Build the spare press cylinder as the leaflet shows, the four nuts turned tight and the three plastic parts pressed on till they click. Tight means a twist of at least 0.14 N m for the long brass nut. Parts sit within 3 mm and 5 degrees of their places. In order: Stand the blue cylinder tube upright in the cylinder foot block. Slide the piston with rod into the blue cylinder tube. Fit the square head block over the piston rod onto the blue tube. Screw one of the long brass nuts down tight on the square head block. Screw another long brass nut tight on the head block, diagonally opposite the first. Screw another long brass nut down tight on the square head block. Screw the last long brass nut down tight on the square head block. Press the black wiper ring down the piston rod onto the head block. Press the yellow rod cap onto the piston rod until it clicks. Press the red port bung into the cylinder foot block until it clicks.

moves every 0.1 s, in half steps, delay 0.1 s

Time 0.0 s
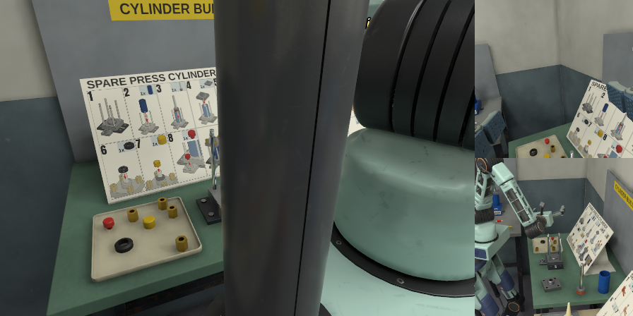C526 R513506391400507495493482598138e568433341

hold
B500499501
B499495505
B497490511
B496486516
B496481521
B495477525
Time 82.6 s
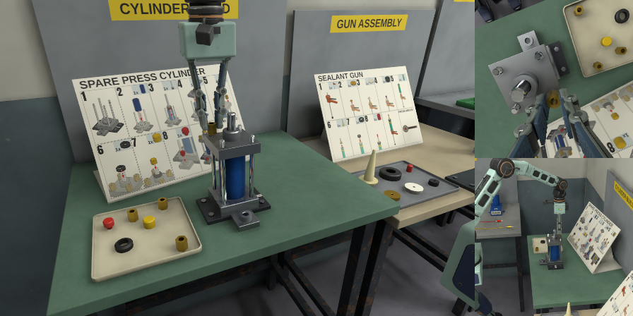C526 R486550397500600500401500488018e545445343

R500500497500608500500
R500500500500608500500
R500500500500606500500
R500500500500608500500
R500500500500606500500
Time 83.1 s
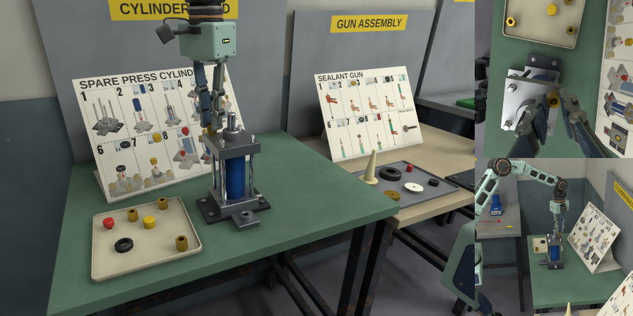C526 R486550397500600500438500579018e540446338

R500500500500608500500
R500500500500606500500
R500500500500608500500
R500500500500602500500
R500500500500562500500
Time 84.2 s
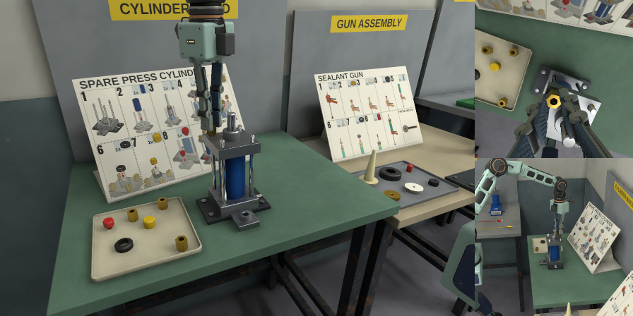C526 R486550397500600500552500585018e535449332

hold
hold
R500498500500498500500
R500486500500488500500
R500476500500472500500
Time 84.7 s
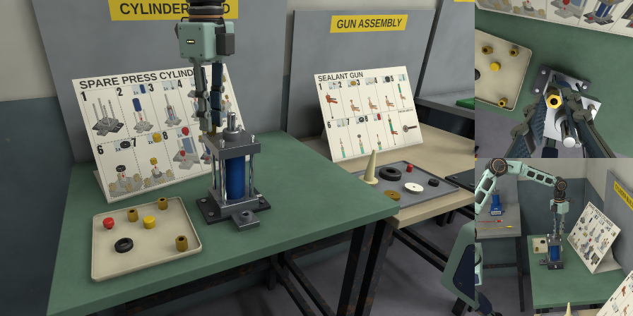C526 R486549397500600500551500586025e536449332

R501482499500438500500
R501494499500406500500
R500500500500394500500
R500500500499392499500
R500500500500392500500
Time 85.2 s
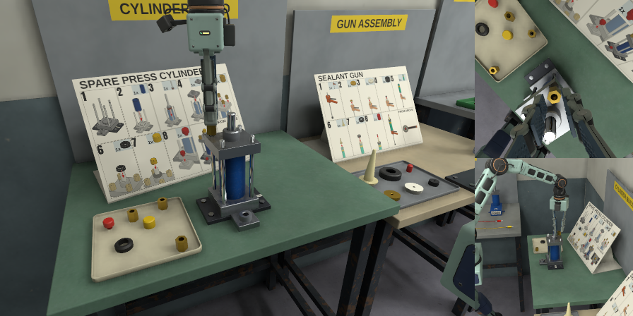C526 R486546397500600500479500598025e540446336

R500500500500390500500
R500500500500388500500
R499500501500390500500
R501500501500392500500
R501500499500390500500
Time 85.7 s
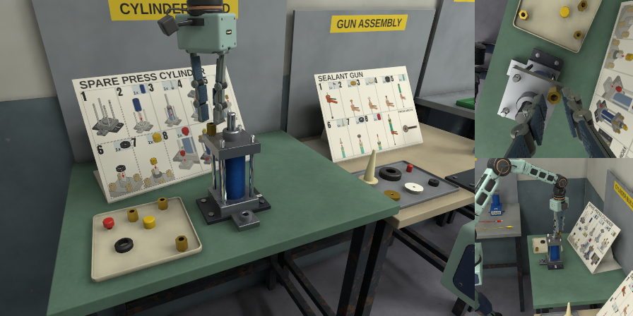C526 R486546397500600500405500530025e545444342

R501500499500390500500
R500500500499390499500
R499500501499390499500
R500500500500390500500
R501500499500390500500
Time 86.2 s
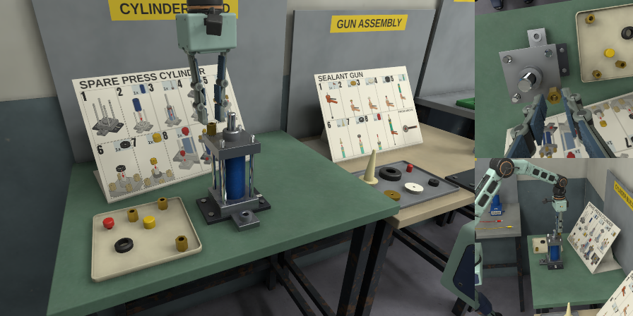C526 R486546397500600500426501433025e550443347

R500500500500390500500e512498516
R499500501500390500500
R500500500500388500500
R500500500500390500500
R500500500500390500500
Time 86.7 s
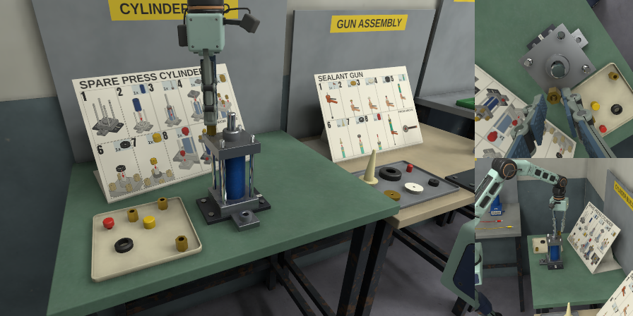C526 R486546397500600501522501402025e554443352

R500500500499392499500
R500500500499390499500
R500500500500388500500
R501502499500398500500
R501514499500424500500
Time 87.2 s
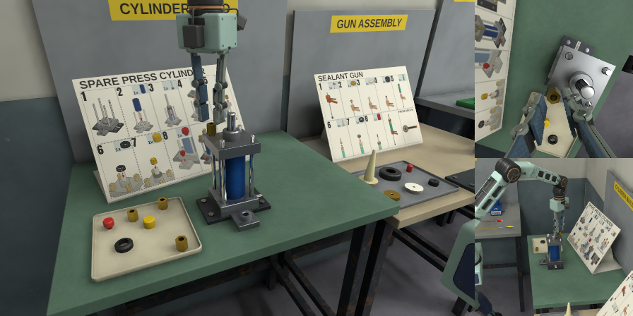C526 R486546397500600500595500469025e559444359

R500524500499456501500
R499520501499480501500
R500506500500496500500
hold
hold
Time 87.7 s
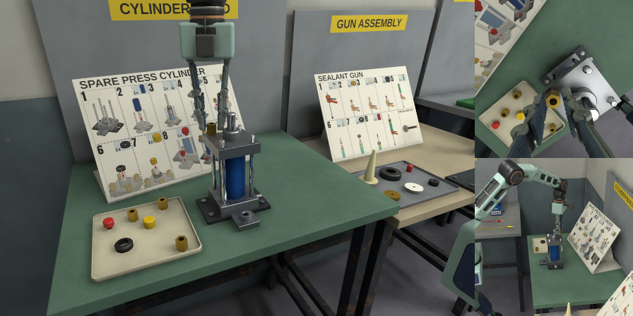C526 R486550396499600500600501498025e559446361

hold
R500500500500500500488
hold
hold
R501500501
hold
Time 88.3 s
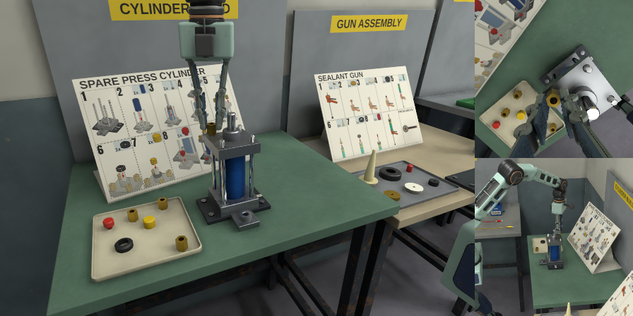C526 R485550396499600500600501498019e559446361

R501500501500500500493
R501500501500526500500
R501500501500568500500
R501500501500598500500
R501500501500608500500
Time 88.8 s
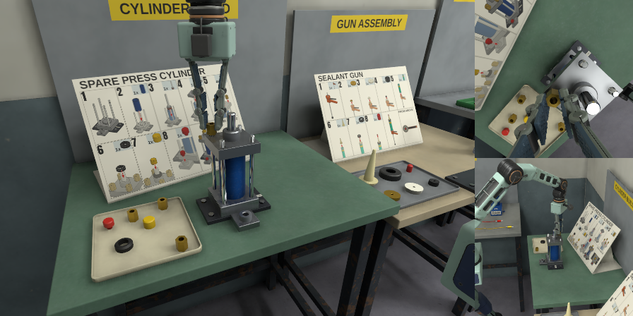C526 R485550396499600500594501465018e557445358

R501500501500610500500
R503500500501610499500
R503500500501608499500
R503500500500608500500
R503500500499608499500
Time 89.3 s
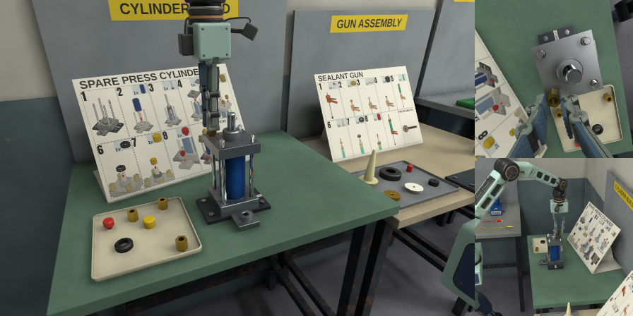C526 R485550397499600501519501402018e553444352

R503500500499610499500
R504500499500592500500
R504500499500564500500
R503500497499544499500
R503500497499538499500
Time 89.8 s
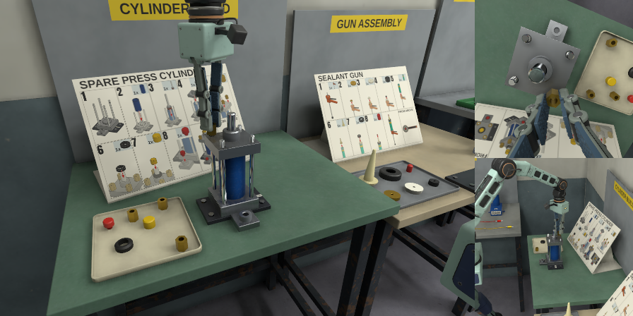C526 R485550397499600501442500418018e549444348

R503500497499536499500
R503500497499536499500e489502486
R503500497499554499500
R503500497499582499500
R503500497500602500500
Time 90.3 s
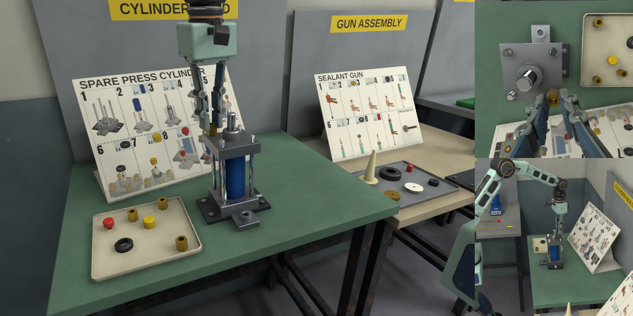C526 R485550397500600500413500451018e547444345

R502500496499606499500
R502500496499608499500
R502500496500608500500
R500500497500608500500
R500500497499610499500
